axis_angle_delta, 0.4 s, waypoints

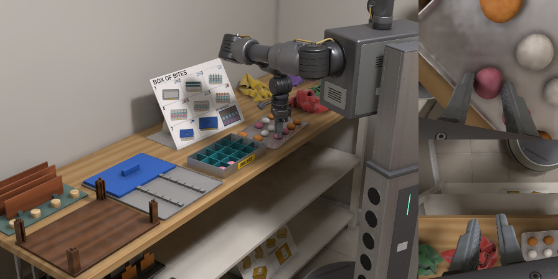R 381 -280 317, 1 0 -100, -62 78 0, 20. L 431 141 30, 0 0 -100, 94 -33 0, 33. Camera -1438 1388 991, 82 -41 -41, -45 -89 -1

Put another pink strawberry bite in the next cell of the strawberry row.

right position: 0.0 0.0 0.0
left position: -0.1 0.0 1.6; rotation: 0.07 -0.33 -0.94 0.1; gripper: 3.0
